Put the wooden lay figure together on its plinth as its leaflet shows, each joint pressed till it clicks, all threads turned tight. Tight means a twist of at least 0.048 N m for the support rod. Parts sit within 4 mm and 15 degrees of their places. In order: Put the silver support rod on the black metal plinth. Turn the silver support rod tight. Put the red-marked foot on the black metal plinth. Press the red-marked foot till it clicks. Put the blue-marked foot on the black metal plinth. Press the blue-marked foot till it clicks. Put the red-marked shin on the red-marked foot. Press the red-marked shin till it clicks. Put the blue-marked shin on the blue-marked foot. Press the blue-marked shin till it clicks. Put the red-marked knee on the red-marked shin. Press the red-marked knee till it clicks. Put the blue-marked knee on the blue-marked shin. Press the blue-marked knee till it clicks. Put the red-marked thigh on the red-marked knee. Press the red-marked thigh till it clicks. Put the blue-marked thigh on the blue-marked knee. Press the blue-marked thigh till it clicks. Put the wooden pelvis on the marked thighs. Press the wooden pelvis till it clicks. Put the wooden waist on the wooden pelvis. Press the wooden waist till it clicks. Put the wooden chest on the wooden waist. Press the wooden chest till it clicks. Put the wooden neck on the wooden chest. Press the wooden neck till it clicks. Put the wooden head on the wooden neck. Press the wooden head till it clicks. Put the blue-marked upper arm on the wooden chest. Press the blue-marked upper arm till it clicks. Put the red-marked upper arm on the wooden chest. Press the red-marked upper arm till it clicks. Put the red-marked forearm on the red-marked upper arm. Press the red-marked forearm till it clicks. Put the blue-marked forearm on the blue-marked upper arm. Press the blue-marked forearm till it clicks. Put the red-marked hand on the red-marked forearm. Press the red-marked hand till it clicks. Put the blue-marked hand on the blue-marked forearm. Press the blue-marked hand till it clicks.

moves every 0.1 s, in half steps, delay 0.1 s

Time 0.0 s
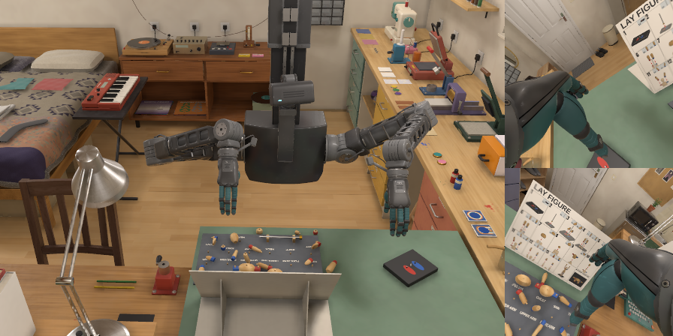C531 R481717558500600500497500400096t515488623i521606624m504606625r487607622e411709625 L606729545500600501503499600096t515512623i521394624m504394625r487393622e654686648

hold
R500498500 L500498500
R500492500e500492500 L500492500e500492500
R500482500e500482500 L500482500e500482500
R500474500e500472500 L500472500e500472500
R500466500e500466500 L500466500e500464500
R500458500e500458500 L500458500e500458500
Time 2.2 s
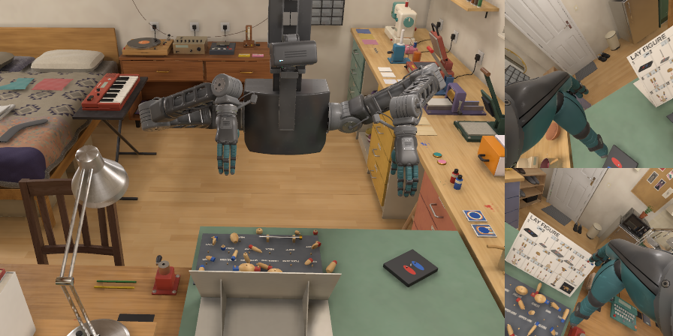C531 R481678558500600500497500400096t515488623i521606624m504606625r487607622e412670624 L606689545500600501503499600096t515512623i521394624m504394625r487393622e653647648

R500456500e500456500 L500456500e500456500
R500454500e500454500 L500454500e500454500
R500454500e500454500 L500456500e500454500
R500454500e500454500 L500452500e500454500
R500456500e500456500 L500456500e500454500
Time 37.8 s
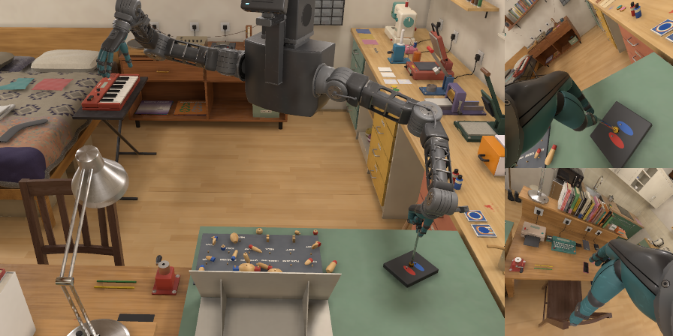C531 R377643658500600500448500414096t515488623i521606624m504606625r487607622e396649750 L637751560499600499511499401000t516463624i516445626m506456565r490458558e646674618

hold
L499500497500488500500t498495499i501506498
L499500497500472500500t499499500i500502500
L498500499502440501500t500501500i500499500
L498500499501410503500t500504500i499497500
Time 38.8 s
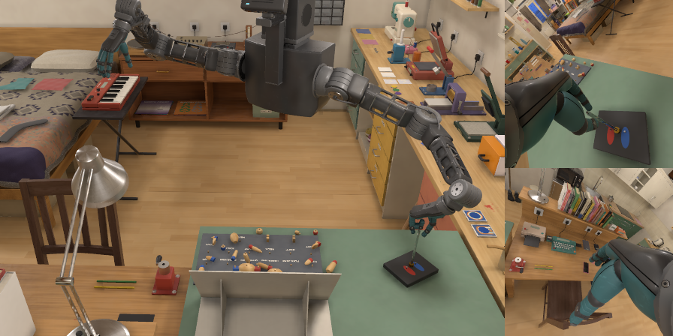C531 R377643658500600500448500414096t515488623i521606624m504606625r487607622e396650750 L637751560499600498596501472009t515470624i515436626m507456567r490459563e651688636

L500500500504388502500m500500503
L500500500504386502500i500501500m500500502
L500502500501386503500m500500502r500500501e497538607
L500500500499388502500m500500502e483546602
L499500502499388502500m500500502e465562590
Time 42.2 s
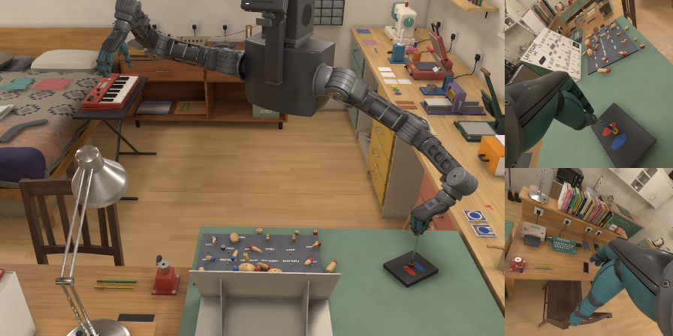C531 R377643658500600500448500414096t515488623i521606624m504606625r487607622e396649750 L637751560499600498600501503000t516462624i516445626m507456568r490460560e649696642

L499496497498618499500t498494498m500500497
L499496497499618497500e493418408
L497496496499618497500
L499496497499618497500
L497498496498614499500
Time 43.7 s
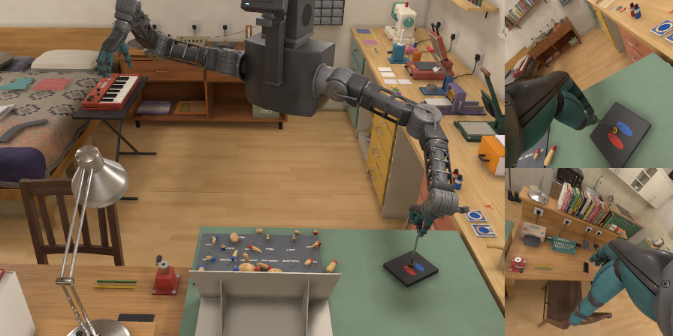C531 R377643658500600500448500414096t515488623i521606624m504606625r487607622e396650750 L638751560499600499511499401000t516462624i516446625m507456565r490458558e646677618

hold
L496498498500488500500t498497499i500502499e501490498
L495498497499472502500t501500500i500499500e503484499
L495498497499438502500t500502500i500498500
L494500499499408502500t500504500i500496500
L497502501502390501500t499507500i499493500m500500502r500501502
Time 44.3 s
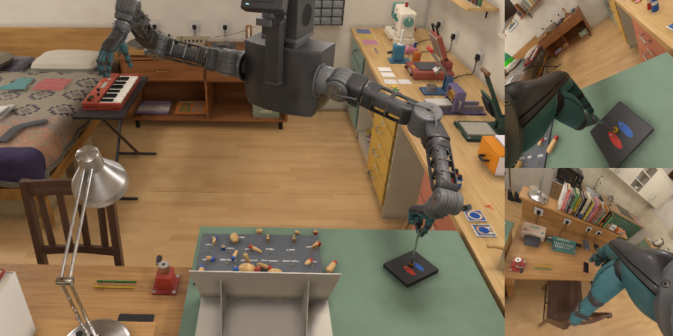C531 R377643658500600500448500414096t515488623i521606624m504606625r487607622e396650750 L637751560498600498539499408000t517464625i516443626m507456565r490458558e647676620

L499502502502388501500t499506500i499492499m500500505r500501505e523550567
L502502501501388503500t499503500i499495500r500501505
L502502501501388503500m499499504r500501505
L502502501503386504500m499500502r500501504
L500500500501386503500t499500500i500501500m500500502
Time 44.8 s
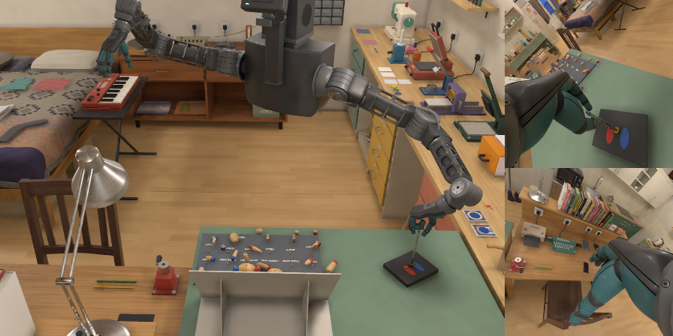C531 R377643658500600500448500414096t515488623i521606624m504606625r487607622e396650750 L637751560499600499598501481008t516469624i515436625m506456570r490459564e652691641

L502500501502386501500m500500502
L502500501502388501500m500500502
L500500500501388503500m500500502e491526600
L497500501501388503500e472546589
L497500501501390503500m500500501e440582572
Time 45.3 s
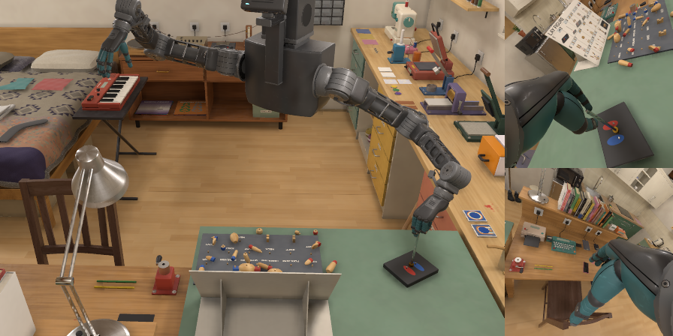C531 R377643658500600500448500414096t515488623i521606624m504606625r487607622e396650750 L637751560499600499570501572008t515470624i515437625m506456573r490460566e649701666

L496502498499394502500m500500501e431588551
L496500498499428502500
hold
hold
L500502500501500498500
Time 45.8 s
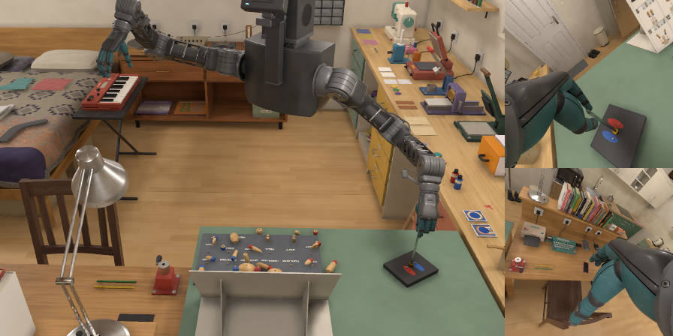C531 R377643658500600500448500414096t515488623i521606624m504606625r487607622e396650750 L637751560498600498516502599008t515470624i515437625m506456574r490460566e640713673

hold
hold
Lt500495500i500505500
hold
Lt500495500i500505500
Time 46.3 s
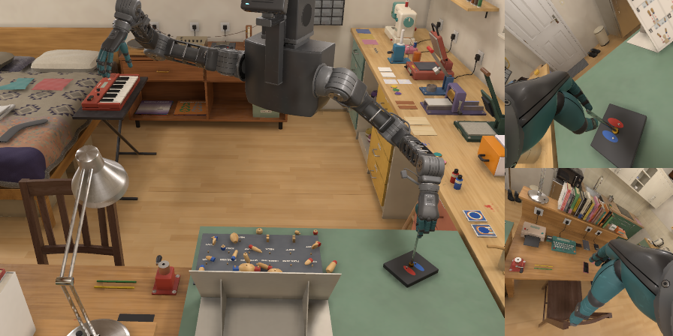C531 R377643658500600500448500414096t515488623i521606624m504606625r487607622e396650750 L637751560499600498516502599005t515468625i515439626m506456574r490460566e640713673

Lt500495500i501506500
Lt500495500i501504500
Lt500495500i500500499
Lt500499499i500504499
Lt500495498i501509498m500500499r500500499
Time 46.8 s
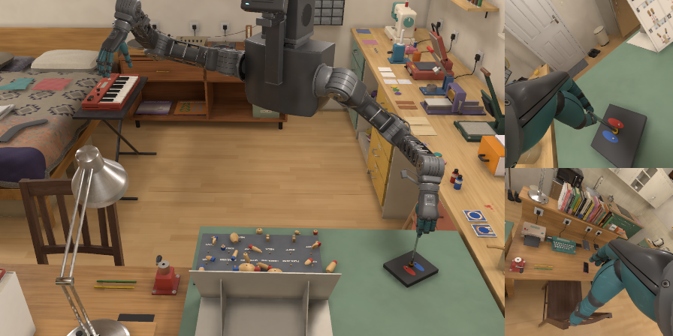C531 R377643658500600500448500414096t515488623i521606624m504606625r487607622e396650750 L637751560499600498516502599000t515462625i516442626m506456574r490460566e640713673

Lt501494497i502511497m500500497r500500497
hold
L500502500500520500500m500500497r500500497
L499502502500560500500i501508497m500500497r500500497
L499500502501596498500m500500497
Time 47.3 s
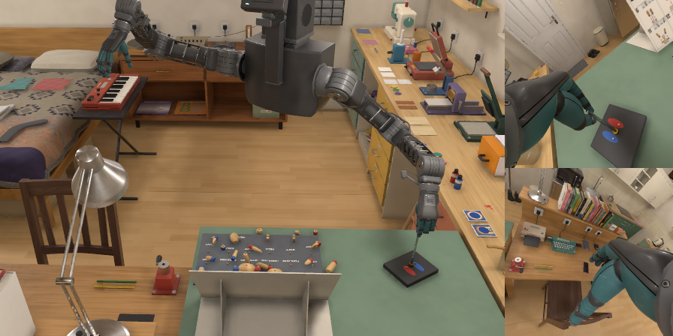C531 R377643658500600500448500414096t515488623i521606624m504606625r487607622e396650750 L637751560499600498525502597000t515462624i516444626m506456571r490460562e642711671

L499500502498614499500m500500497r500499497
L499500502498618499500
L499500502498618499500t500495499m500500497
L499500502498618499500
L500498500498618499500
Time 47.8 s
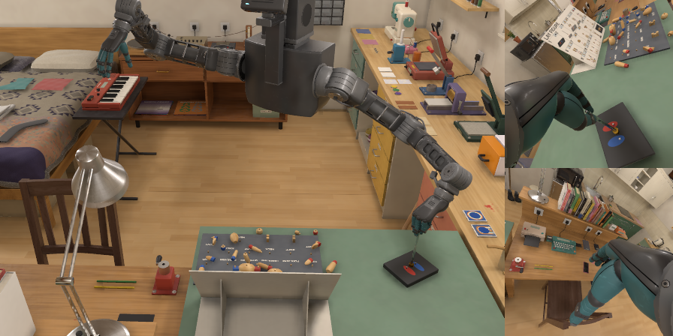C531 R377643658500600500448500414096t515488623i521606624m504606625r487607622e396650750 L637751560499600498594502533000t515462624i516444626m507456567r490459559e649700650

L499498497499618497500
L499498497497618496500
L499498497497616496500e494426406
L499498497499614497500e492412414
L499498497499614497500e489406424
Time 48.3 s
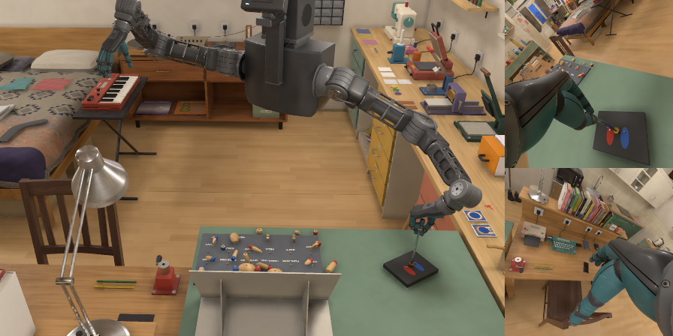C531 R377643658500600501448500414096t515488623i521606624m504606625r487607622e396650750 L637751560498600498577500437000t517463625i516445625m507456566r490459559e648683626

L499498497497614496500
L499498497496602498500t498493498i501505499r500499499
L496500498498564499500
L496500498
hold
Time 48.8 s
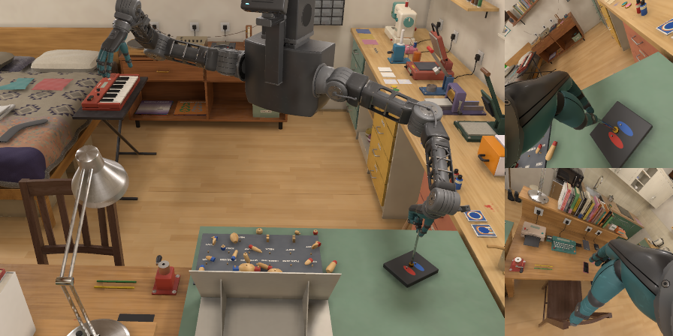C531 R377643658500600500448500414096t515488623i521606624m504606625r487607622e396650750 L637751560498600499511499401000t517462625i516445626m507456566r490458558e646674618

hold
L498500499500490500500t498495499i500504499
L498500499500472500500t500499500i500501500e502498501
L498502499499438502500t500502500i500499500
L498502499501408503500t500504500i500496500
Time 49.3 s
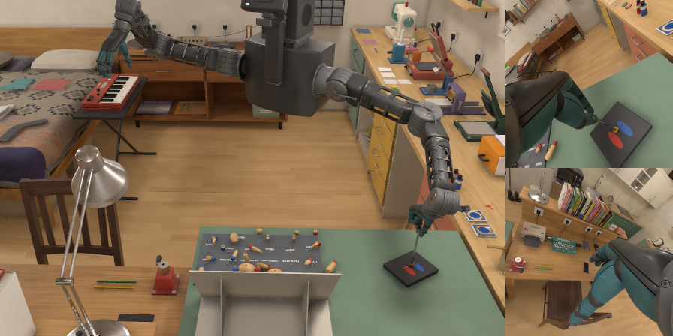C531 R377643658500600500448500414096t515488623i521606624m504606625r487607622e396650750 L637751560499600499524499403000t517463625i516444626m507456566r490458558e646674618

L497502501501392503500t499507499i499493499m500500501r500500501
L499502502501388503500i499492499m500499503r500501504
L501502503502386501500t499504500i499495500m500500504r500501505e522560585
L502502501503386504500t499501500m500500504r500501505
L501500498501388503500i500501500r500501504
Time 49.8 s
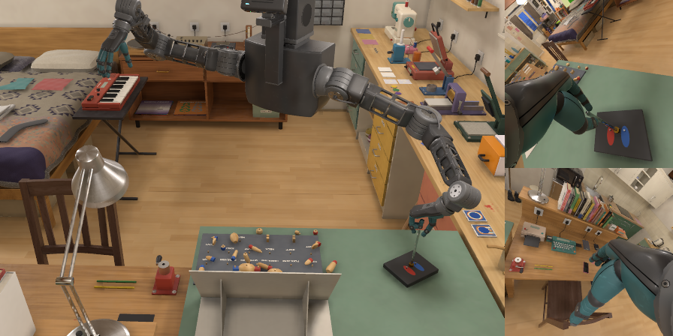C531 R377643658500600500448500414096t515488623i521606624m504606625r487607622e396650750 L637751560499600499593500463009t516470624i515436626m507456569r490459562e651687636

L502500501501388503500m500500502r500501503e508550607
L500500500502388501500m500500502
L502500501501386503500
L499500502501386503500m499500502e480550600
L499500502501388503500e465560590
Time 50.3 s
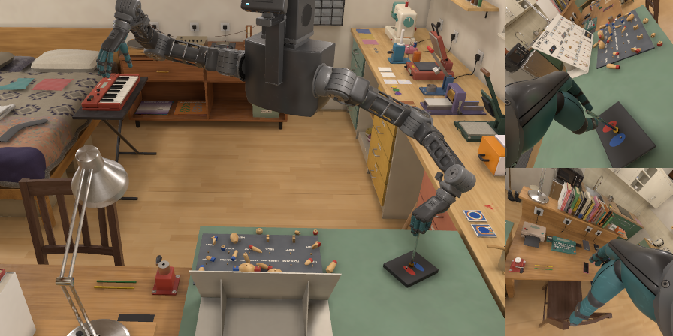C531 R377643658500600500448500414096t515488623i521606624m504606625r487607622e396650750 L637751560499600499582501557008t516469624i515437625m507456572r490460566e651698662

L496500498501390503500m500500502e441584571
L496502498499396502500e438580551
L496500498499428502500
hold
R503500499
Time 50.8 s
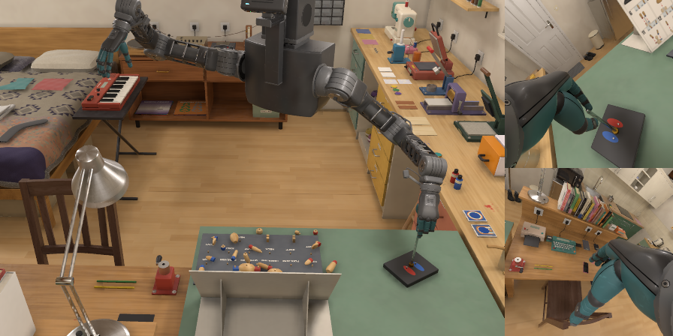C531 R377643658500600500448500414096t515488623i521606624m504606625r487607622e396650750 L637751560498600498516502599008t516469624i516437625m507456574r490460566e641712673

hold
hold
Lt499496500i500505500
hold
Lt499496500i500505500
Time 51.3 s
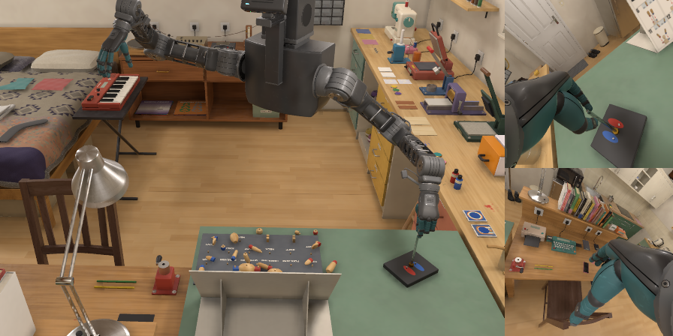C531 R377643658500600500448500414096t515488623i521606624m504606625r487607622e396650750 L637751560498600498517502599003t515467624i516440626m507456574r490460566e641712673

Lt500496500i501505500
Lt500496500i500505500
Lt500496500i500501500
Lt500496500
Lt501497499i501506498
Lt501495498i502510497m500500497r500499498
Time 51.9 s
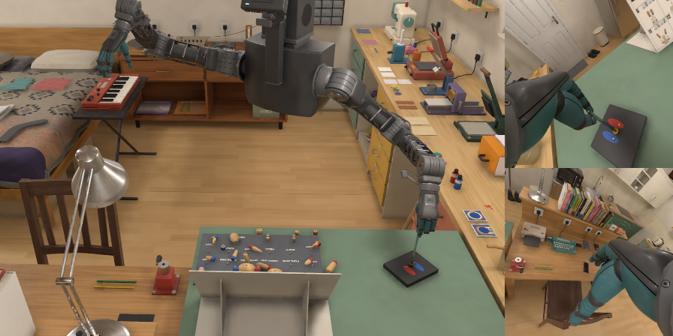C531 R377643658500600500448500414096t515488623i521606624m504606625r487607622e396650750 L637751560498600498517502599000t515462625i516443626m507456574r490460566e641712673

Lr500500497
L499502502500518500500t501494498m500500497
L499502502501556498500m500500497r500500497
L501500503501592498500m500500497r500500497
L499500502498610499500m500500497
L499500502498616499500m500500497r500499497
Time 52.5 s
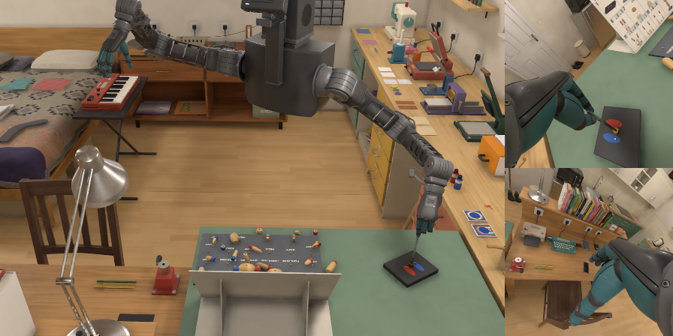C531 R377643658500600500448500414096t515488623i521606624m504606625r487607622e396650750 L637751560499600499556501583000t515462624i516443626m507456569r490460561e646706665

L499500502498620499500
L500500500498620499500
L500500500498618499500
L500498500499616497500
L500498500499616497500
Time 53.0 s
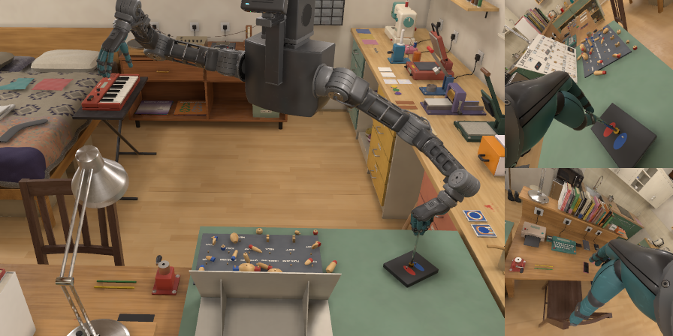C531 R377643658500600500448500414096t515488623i521606624m504606625r487607622e396650750 L637751560498600498600502494000t515462624i517444626m507456566r490459558e649695640

L500498500499618497500e492426405
L499498497499618497500e490414413
L501498498497618496500
L501498498496616498500
L498498499498604499500
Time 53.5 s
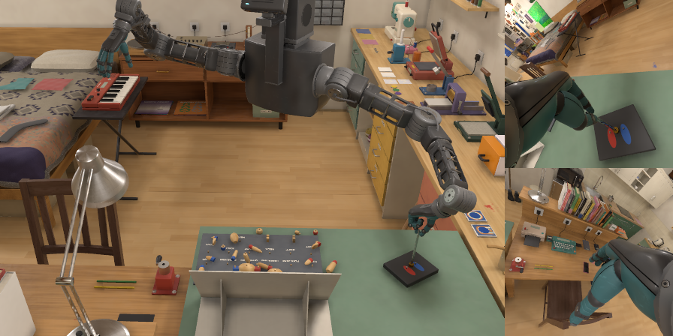C531 R377643658500600501448500414096t515488623i521606624m504606625r487607622e396650750 L637751560499600498547499412000t517462624i517445626m507456566r490459558e647678620

L496498498500562500500
L496500498500524500500
hold
Lt498494498m500500499
Li500505499r500499500
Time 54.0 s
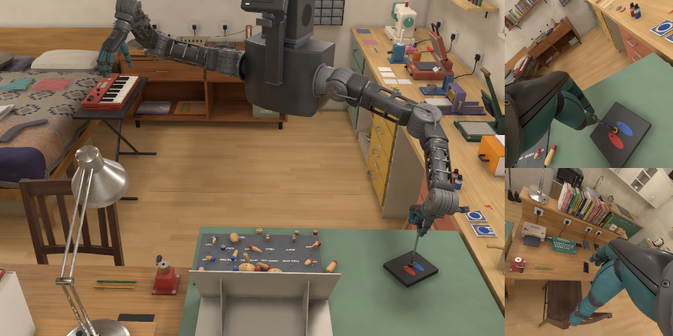C531 R377643658500600500448500414096t515488623i521606624m504606625r487607622e396650750 L638751560499600499510499401000t517462624i517446625m507456566r490459558e646676618

L496500498500492500500t499497499i500502499
L496500498500480500500t500501500i500499500m500500501r500501500
L496502500499448502500t500503500i500498499m500500501r500501500
L497502501499416502500t500505500i500496500e512514525
L499502502501394503500t499507500i499493500m500500502r500500503
L500502500501388503500t499505500i499492500r500501505
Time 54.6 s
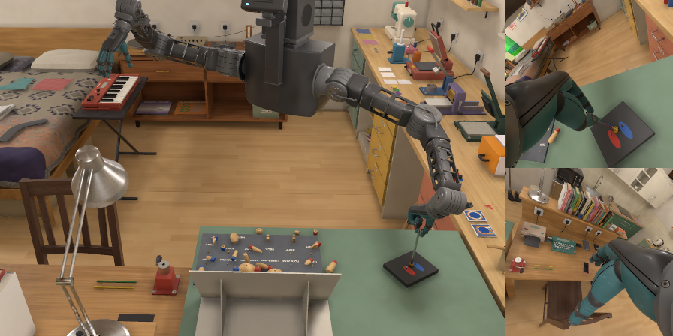C531 R377643658500600500448500414096t515488623i521606624m504606625r487607622e396649750 L637751560499600499550499414001t517466624i517443625m507456567r490459558e648680623

L500502500501386503500i499495500m500500502r500501506
L502502501502386501500t499500500m500500502e518558589
L502500501502386501500t499500500m500500502r500500503
L502500501501386503500i500501500m500500502e507552604
L500500500501388503500m499500502
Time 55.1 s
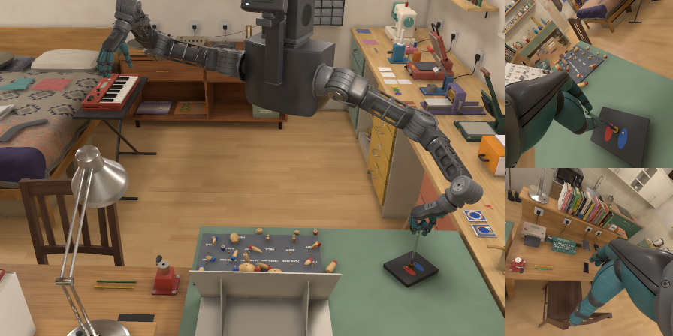C531 R377643658500600500448500414096t515488623i521606624m504606625r487607622e396650750 L637751560499600499600500495008t516469624i516436625m507456570r490460565e651694645

L500502500501388503500m499500502
L499502502501386503500m500500502e492532603
L499502502501386503500m500500502e487528595
L499500502501390503500m500500502e458560577
L496500498499392502500m500500502e439580558
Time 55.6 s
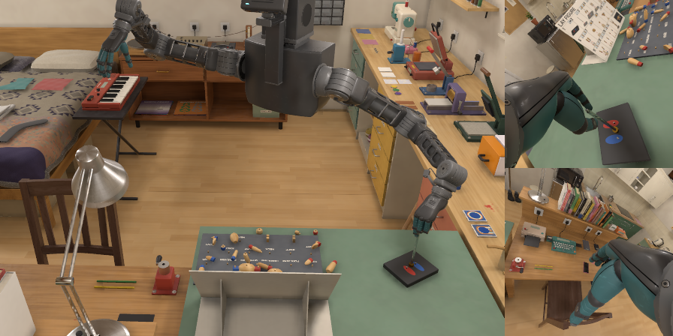C531 R377643658500600500448500414096t515488623i521606624m504606625r487607622e396650750 L638751560499600499559501581008t515469624i516437625m506456573r490460566e647704669

L496500498499418502500
L496500498500458500500
L499500497
hold
hold
